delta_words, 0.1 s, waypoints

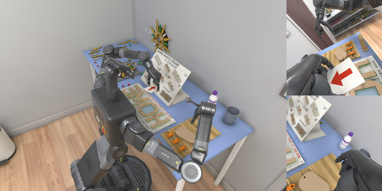R 314 851 783, -21 97 12, 49 0 87, 61, tips 15 -5 124, 15 99 125, 6 43 74, -10 41 66, -22 39 59. L 75 838 1052, 2 98 -17, -69 14 71, 47, tips 16 -5 124, 15 -89 125, 6 -45 62, -10 -43 56, -22 -42 51. Base. Camera 1068, 0 66 75, 100 0 0

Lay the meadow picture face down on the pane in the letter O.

R left 1 down 6 near 24 tipnear 4 tipright 8 open 1t500500500m500500500l500500500 L left 17 down 40 near 3 tipaway 8 cw 11 close 15t501487500i501513500m500500500r500501501l501501500 B500500500
